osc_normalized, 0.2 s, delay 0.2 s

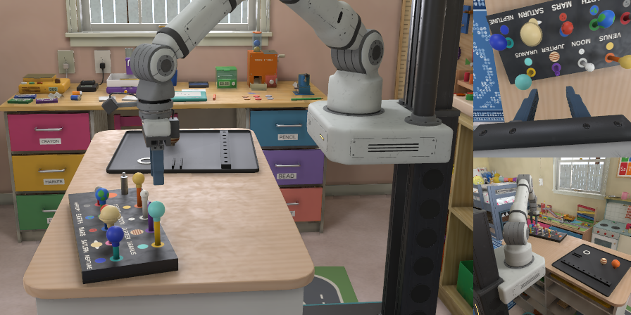R 579 426 153, 0 0 -100, 12 -99 0, 46. Base. Camera 527 1598 553, -9 -95 -30, -100 9 1

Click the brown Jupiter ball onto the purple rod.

[-0.011, -0.300, -0.021, 0.000, 0.000, 0.000, -0.13, 0.000, 0.000, 0.000]
